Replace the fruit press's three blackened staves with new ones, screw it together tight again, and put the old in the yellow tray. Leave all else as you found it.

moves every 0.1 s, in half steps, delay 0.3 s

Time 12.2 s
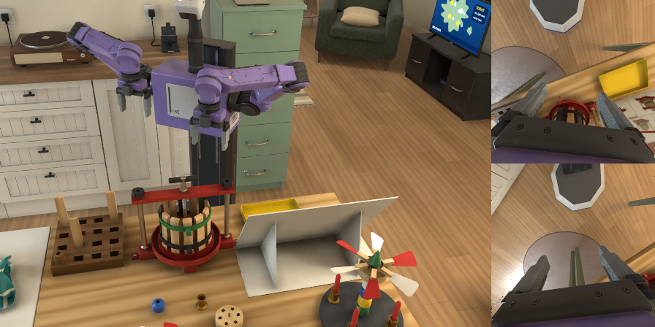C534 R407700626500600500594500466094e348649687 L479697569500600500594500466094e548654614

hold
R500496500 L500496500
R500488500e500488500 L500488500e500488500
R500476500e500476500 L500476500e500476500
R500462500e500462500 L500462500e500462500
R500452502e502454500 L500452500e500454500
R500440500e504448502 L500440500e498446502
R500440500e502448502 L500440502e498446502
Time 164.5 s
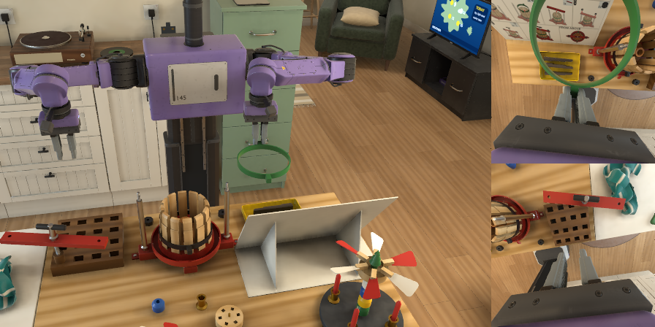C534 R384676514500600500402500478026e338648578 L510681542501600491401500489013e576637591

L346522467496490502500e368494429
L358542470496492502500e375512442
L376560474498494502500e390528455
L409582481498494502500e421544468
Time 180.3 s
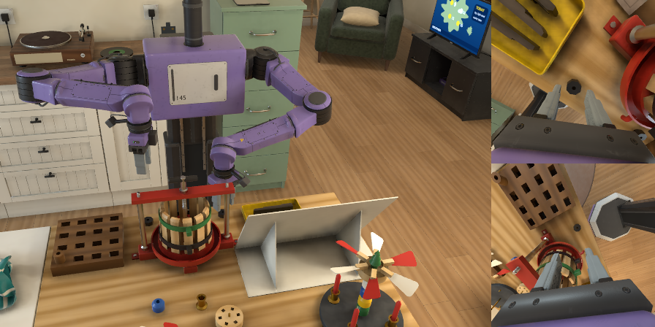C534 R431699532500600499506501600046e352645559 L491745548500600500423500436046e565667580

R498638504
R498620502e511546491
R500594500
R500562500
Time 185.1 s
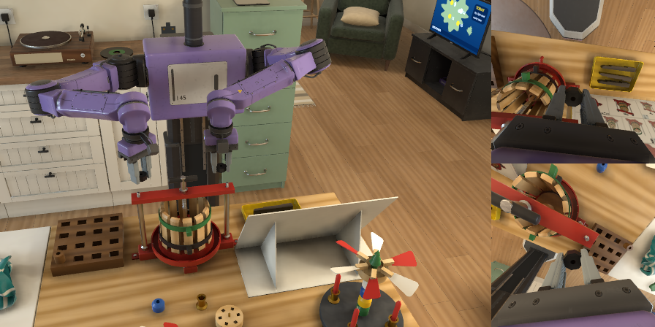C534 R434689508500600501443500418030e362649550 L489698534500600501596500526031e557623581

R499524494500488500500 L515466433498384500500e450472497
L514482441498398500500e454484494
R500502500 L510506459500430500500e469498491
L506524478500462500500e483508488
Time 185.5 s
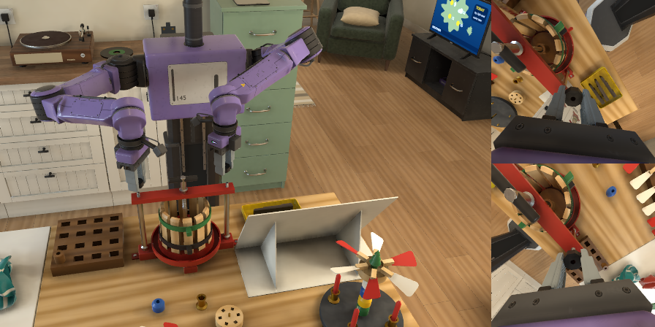C534 R433691500500600501474501403030e366652547 L492688520500600501541500591031e546614581

L503524494500486500500
hold
L500502502
hold
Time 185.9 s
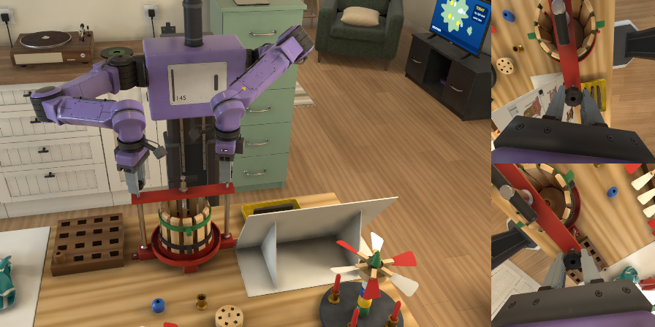C534 R433691500500600501475500403030e366653547 L494690514500600501510499600031e542614580

L500500500
hold
hold
R502510500 L502510502
R502518502498500500500 L502518502
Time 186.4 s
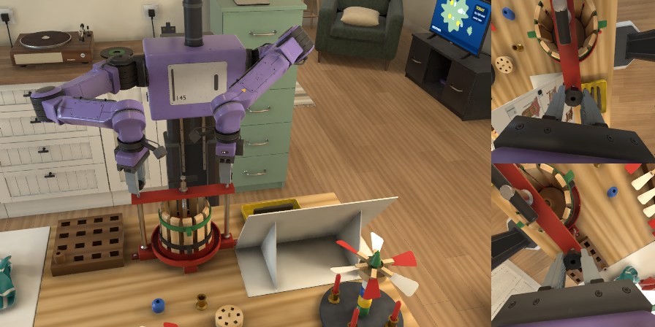C534 R433691500500600501475500403030e366653547 L494691514500600500509500600031e542614579

R502524502 L502526502
R502522502 L502524500498500500500
hold
L500506500
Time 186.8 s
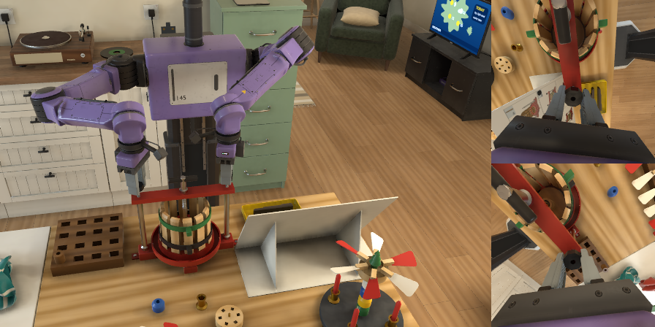C534 R433693500500600500474500403030e366653547 L494693514500600500509500600031e542615579

R502500500
hold
hold
R502502500 L500502500
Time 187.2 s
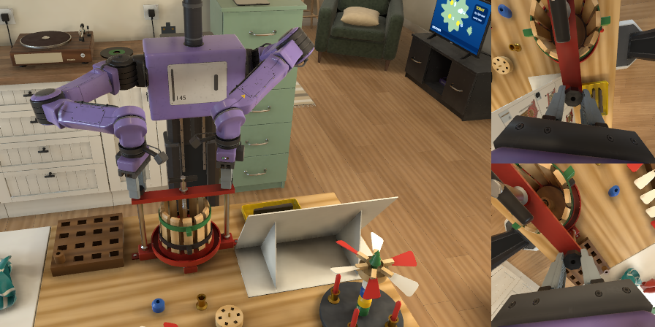C534 R433696501500600500475500403030e365655548 L494696514500600500509500600031e542615579

R502504500500508498500 L500504500500508500500
R502506500500548498500 L500506500500546500500e513518493
R502504502500592498500 L500504500500590500500
R502502502500624498500e496480502 L500504500500622500500e531542487
R502502502500632498500 L500504500500634500500
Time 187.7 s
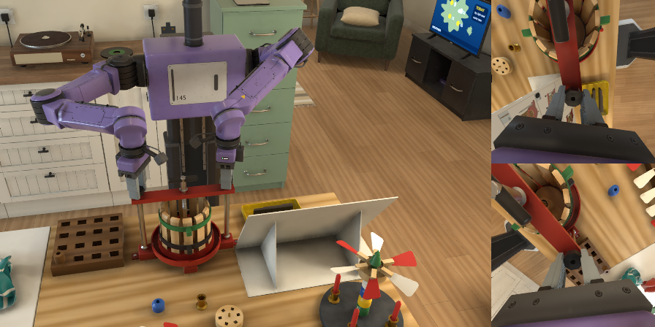C534 R433696501499600499466499406030e365654548 L494696514500600500517500599031e543616578

R502502500500634498500 L500504500500636500500e531548489
R502502500500634498500 L500504500500634500500
R502502500500634498500e500478502 L500504500500634500500e523548490
R502502500500634500500 L500504500500634500500
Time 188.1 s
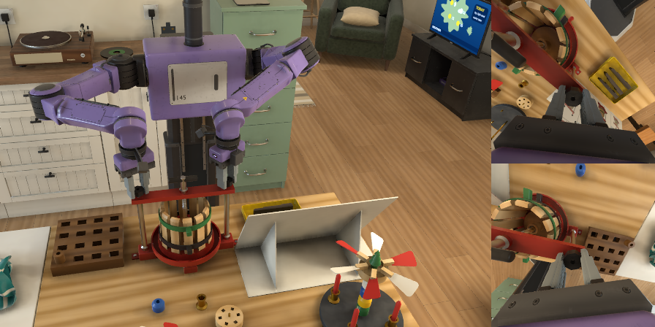C534 R433696501499600500409499458030e365650548 L494696514500600500582500557031e548623576

R502502500500634500500e500480502 L500504500500636500500e519552490
R502502500500634500500 L500504500500634500500
R502502500500634500500 L498504500500634500500e513550491
R502502500500634500500 L498504500500634500500
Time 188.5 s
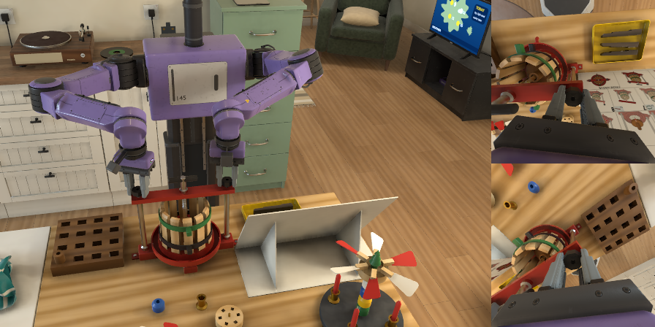C534 R433696501499600500405499531030e365646548 L494696514500600500599500487031e551629575

R502502500500632500500e502478504 L498504500500636500500e507546493
R502502500500632500500 L498504500500636500500
R502502500500632500500e502478504 L498504500500636500500e505546494
R502502500500634500500 L498504500500634500500
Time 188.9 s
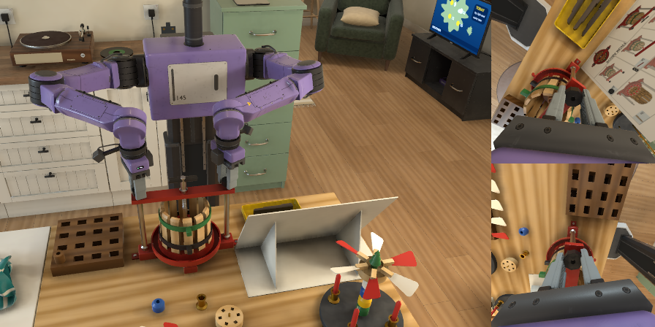C534 R433696501500600501470499596030e365640549 L494696514500600500547500412031e554639574

R502502500500634500500e504474504 L498504500500634500500e501548494
R502502500500634500500 L498504500500634500500
R500502500500632500500e506474505 L498504500500636500500e496548496
R500502502500632500500 L498504500500636500500
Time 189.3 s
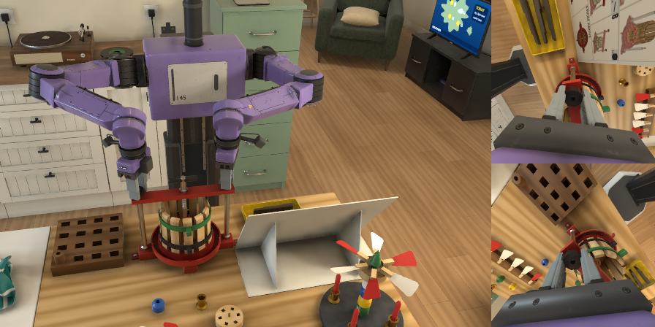C534 R433696500500600500542500591030e366637550 L494696514500600500475500403031e554645573

R500502502500632500500e510472505 L498504500500634500500e492546497
R500502502500634500500 L498504500500634500500
R502502502502634500500e512470505 L500504500500634500500e490548497
R502502502502634500500 L500504500500636500500
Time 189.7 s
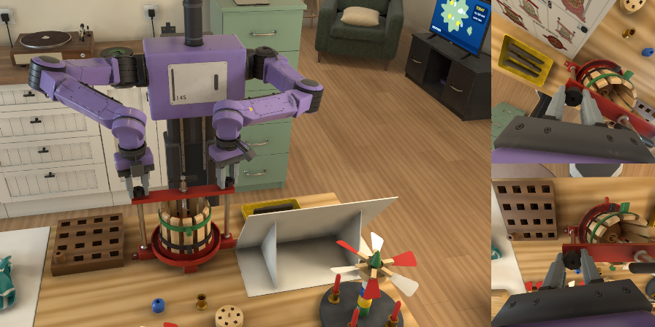C534 R433696500501600500598500518030e367630551 L494696514500600500407500464031e554654572

R502502502502632500500e516468506 L500504500500636500500e484548498
R502502502502624500500 L500504500500628500500
R502502502500586500500 L500504500500588500500
R502502502500542500500
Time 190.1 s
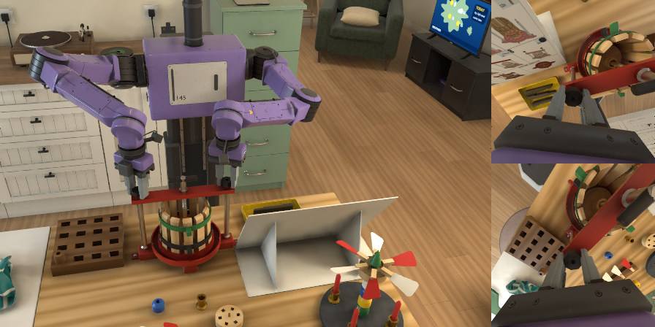C534 R433697500500600499585499447030e369625552 L494696514500600500407500537031e552660572

hold
hold
hold
R500500500500500500500 L500500500
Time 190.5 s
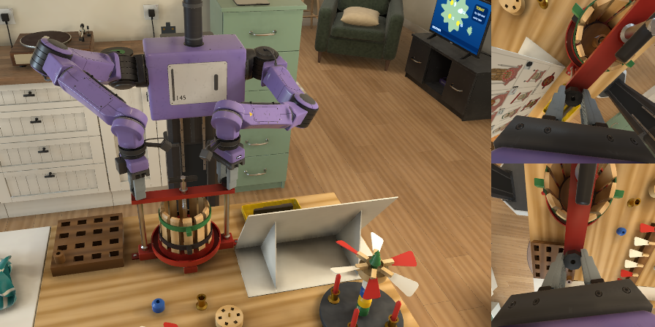C534 R433697500500600499549499413030e371620553 L494696514500600500435500576031e550665572

hold
hold
hold
R500500500500500500512 L500500500500500500512
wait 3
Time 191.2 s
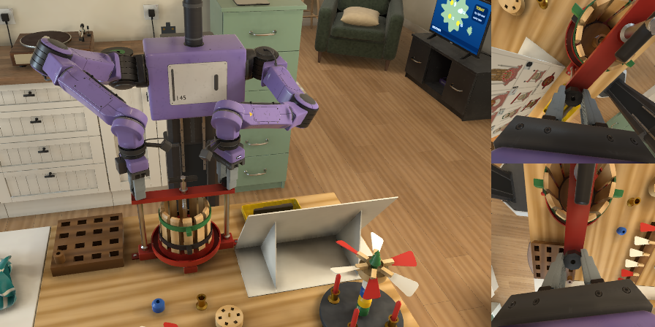C534 R433697500500600499549499413033e371620553 L494696514500600500435500576036e550665572

R502500500500480500500 L500500500500484500500
R502500502502438500500 L500502500500440500500
R502502502502396500500e487532491 L500502500500398500500e512470501
R500502500500374500500 L500502500500374500500
R500502500500368500500e483540490 L500500502500368500500e512464499
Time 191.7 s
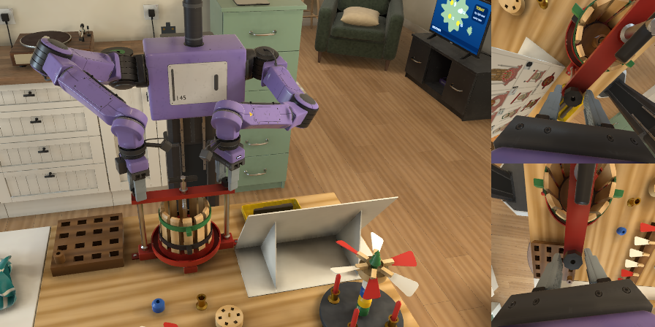C534 R433697500500600499555499417042e371621553 L494696514500600500431500572043e551663572

R500500500500366500500 L502500500500368498500
R500500502500366500500e487536493 L500498502500368500500e508462501
R500500500500366500500 L500500500500366500500
R500500500500368500500e490534495 L500500500500366500500e508462501
